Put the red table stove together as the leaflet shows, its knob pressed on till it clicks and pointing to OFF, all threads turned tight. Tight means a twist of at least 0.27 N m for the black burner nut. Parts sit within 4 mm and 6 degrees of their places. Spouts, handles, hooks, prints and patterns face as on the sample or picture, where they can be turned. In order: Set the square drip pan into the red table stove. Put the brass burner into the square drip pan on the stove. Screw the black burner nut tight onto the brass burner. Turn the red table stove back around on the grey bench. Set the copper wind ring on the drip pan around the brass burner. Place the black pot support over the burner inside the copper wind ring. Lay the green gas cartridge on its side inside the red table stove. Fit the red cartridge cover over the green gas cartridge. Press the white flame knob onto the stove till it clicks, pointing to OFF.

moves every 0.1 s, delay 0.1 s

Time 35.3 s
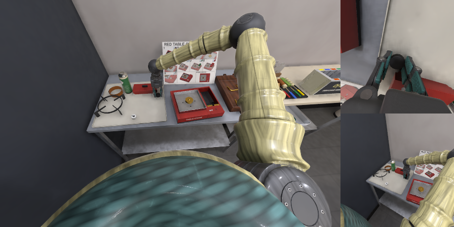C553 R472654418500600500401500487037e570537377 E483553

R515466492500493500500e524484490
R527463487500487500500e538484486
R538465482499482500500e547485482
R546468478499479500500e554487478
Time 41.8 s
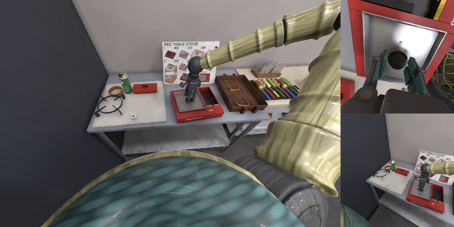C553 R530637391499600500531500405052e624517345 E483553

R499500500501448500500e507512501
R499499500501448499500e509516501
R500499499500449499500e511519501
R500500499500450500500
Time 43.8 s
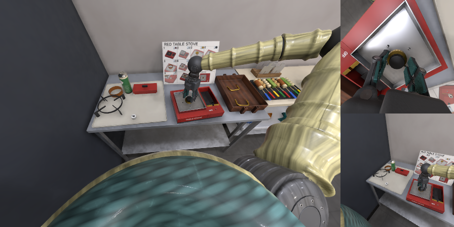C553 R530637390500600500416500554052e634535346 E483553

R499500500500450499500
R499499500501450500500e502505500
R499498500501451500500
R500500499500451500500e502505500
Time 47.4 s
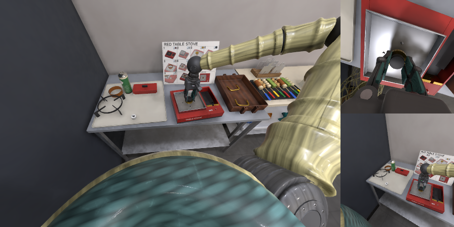C553 R530637390501600500599499489037e628525346 E483553

R499499499500550501500
R498499499500550501500e497493499
R498499499500550501500
R498499499500551501500e497492499
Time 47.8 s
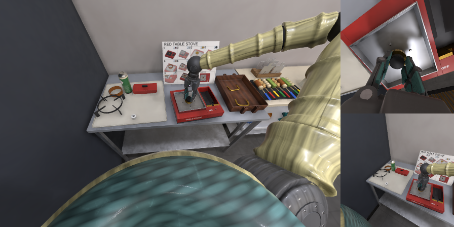C553 R530637390501600500571499430037e625521346 E483553

R498499499500551501500
R498499499500550501514e495490498
R498499499501537501500
R499499499501516501500
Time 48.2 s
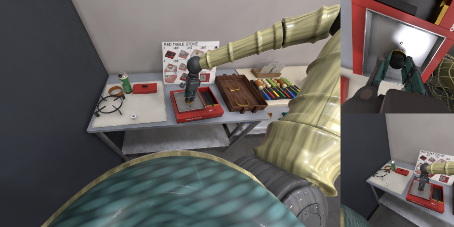C553 R530636390500600500500500400052e623517346 E483553

hold
R500500500500500500500
hold
hold
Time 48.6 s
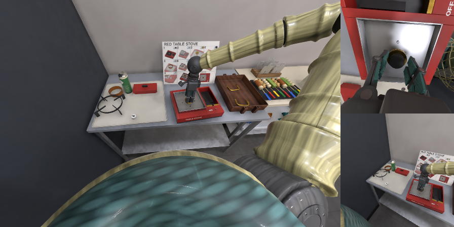C553 R530637390500600500497500400051e623516345 E483553

hold
hold
R500500500500497500500
R500500500500479500500e506507500
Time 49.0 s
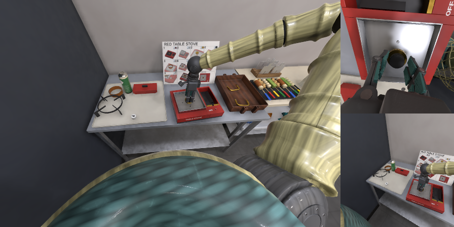C553 R530636390500600500498500400051e623516345 E483553

R500499500500459500500e508512501
R500500500500451500500e508512501
R500500500500450500500e506511501
R499500500500450500500e506510500
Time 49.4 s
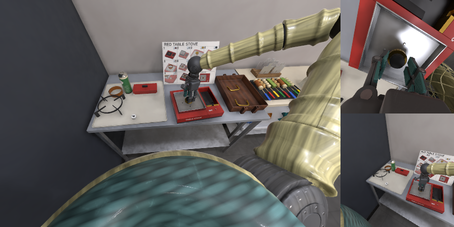C553 R530637390500600500555500416051e626522346 E483553

R500500499501450500500e505510500
R500500499501449500500e505509500
R500499500500449500500e503508501
R500500500500450499500e504509501
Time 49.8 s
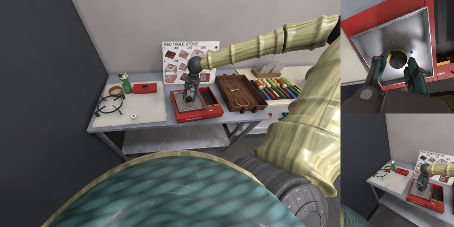C553 R530637390500600500598500478051e629525346 E483553

R499500500501450500500
R500500499500450500500e504508500
R500499500500450500500
R499499500501450500500e504507500
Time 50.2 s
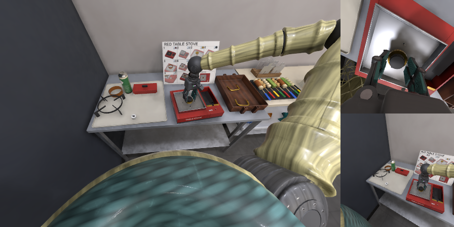C553 R530636390500600499585500552051e630529346 E483553

R500500500501450500500
R500500500500450500500e504507500
R500499500500449500500
R500500500501449499500e503506500
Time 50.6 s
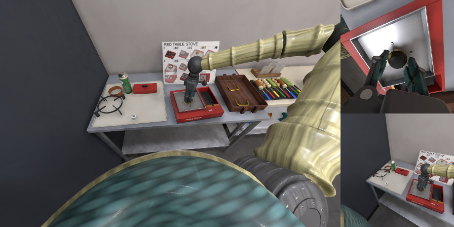C553 R530637390499600499516501599051e632531346 E483553

R499500499501450499500
R499500499500450500500e503506500
R500499500500450500500
R500500500500450500500e503506500
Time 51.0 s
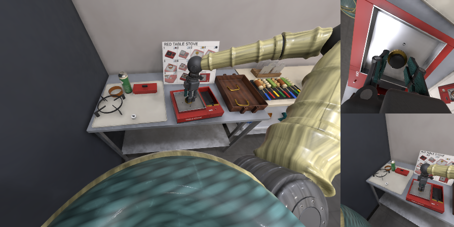C553 R530637390500600500442500582051e633534346 E483553

R500499500500450500500
R500500500500450500500e503506500
R500500500501450500500
R500500500501450500500e501504500
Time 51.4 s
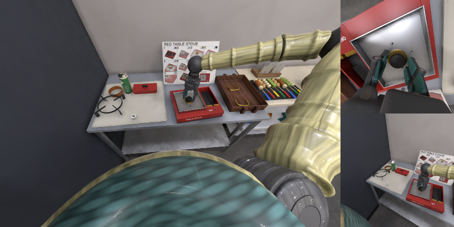C553 R530637391500600499404500528051e634536346 E483553

R499499500500449500500e502505500
R499499499500449500500
R500500499500450500500e502505500
R500500500500450500500
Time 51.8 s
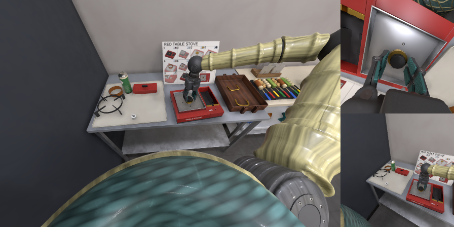C553 R530637390500600500417500445051e635538346 E483553

R500500500500455500485e501504500
R499499500501473500500
hold
hold
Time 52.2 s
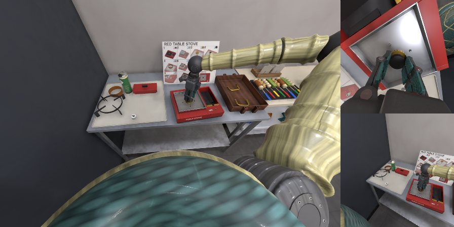C553 R530636390500600500447500415038e635539346 E483553

R500500500500505499500
R500500500500524500500
R500500500500542500500e500498500
R500500500500549500500
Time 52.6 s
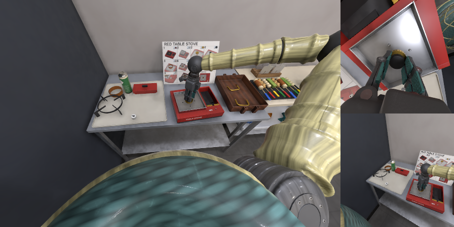C553 R530636391499600500429499430038e635538346 E483553

R500500500500551500500e498497500
R500500500500551500500
R500500500499551500500e499496500
R500500500499550500500
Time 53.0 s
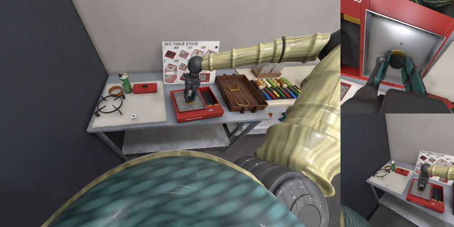C553 R530636390500600500400500499038e634536346 E483553

R500500500500550500500e498496500
R500499500500551499500
R500499499500551500500e498496500
R500499499500550500500
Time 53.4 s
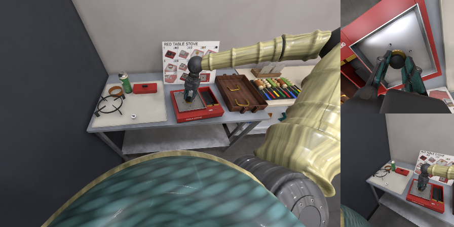C553 R530637390500600500428500570038e633534346 E483553

R500499499500550500500e497494500
R499499499500550500500e497496500
R499499499499550500500
R499499499499550500500e496494501
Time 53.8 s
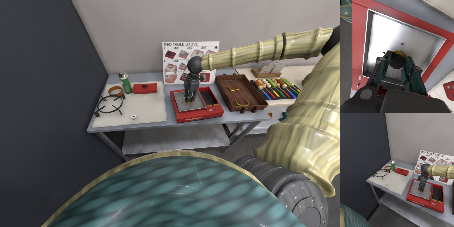C553 R530637390499600500497500600038e632532346 E483553

R499499499499550500500
R499499499499551500500e497493500
R499499499499551500500e496496501
R499499499499550500500
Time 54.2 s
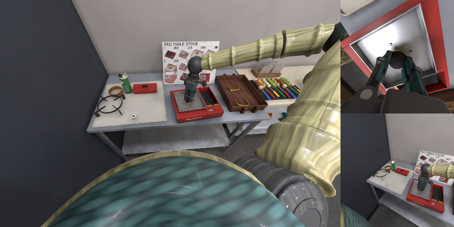C553 R530637391500600500567500574038e631529346 E483553

R499499498499550500500e496493500
R499499498499550500500
R499499498500550500500e496493500
R498499499500551500500
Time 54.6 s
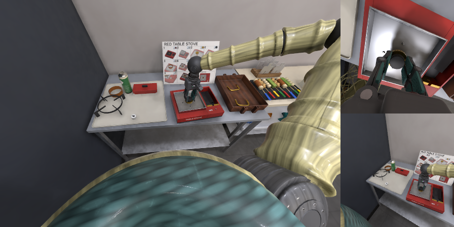C553 R530637390500600500600500497038e629526346 E483553

R498499499499551501500e496493500
R498499499499550501500e498494499
R498499499500550500500e496493500
R498499499500550500500
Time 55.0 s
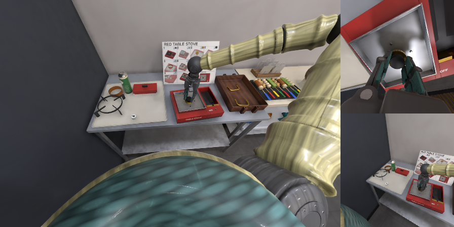C553 R530637390500600500576500435038e627523346 E483553

R498499499500551501500e494490499
R498499499499551501500
R499499499499545501513e495491499
R499499499500526500500
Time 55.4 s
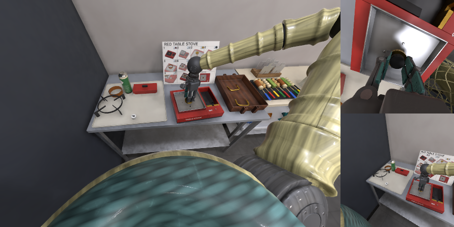C553 R530637390500600499504499400040e624518346 E483553

hold
hold
hold
hold
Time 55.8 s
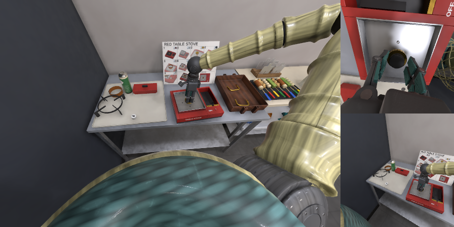C553 R530637390500600500497500400051e623517346 E483553

R500500500500478500500e504507501
R500500500500456500500e507511501
R500500500500449500500e506512501
R500500500500449500500
